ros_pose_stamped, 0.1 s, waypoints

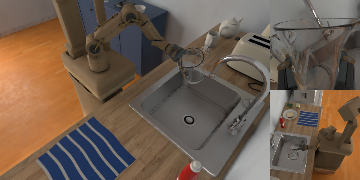R 473 291 186, 99 7 -14, -1 -87 -49, 96, tips 0 -55 123, 10 54 124, -10 57 123. Camera 742 -354 724, -49 45 -75, 69 72 -1
pose: {position: {x: 0.4726, y: 0.2905, z: 0.1863}, orientation: {x: -0.736, y: 0.171, z: -0.627, w: 0.190}}
gripper: {position: 0.0959}
thumb: {thumb_x: 0.0000, thumb_y: -0.0548, thumb_z: 0.1233}
index: {index_x: 0.0097, index_y: 0.0541, index_z: 0.1236}
middle: {middle_x: -0.0097, middle_y: 0.0567, middle_z: 0.1234}

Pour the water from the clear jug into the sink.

pose: {position: {x: 0.4730, y: 0.3059, z: 0.1857}, orientation: {x: -0.721, y: 0.219, z: -0.600, w: 0.270}}
gripper: {position: 0.0809}
thumb: {thumb_x: 0.0000, thumb_y: -0.0248, thumb_z: 0.1249}
index: {index_x: 0.0097, index_y: 0.0288, index_z: 0.1265}
middle: {middle_x: -0.0097, middle_y: 0.0293, middle_z: 0.1265}
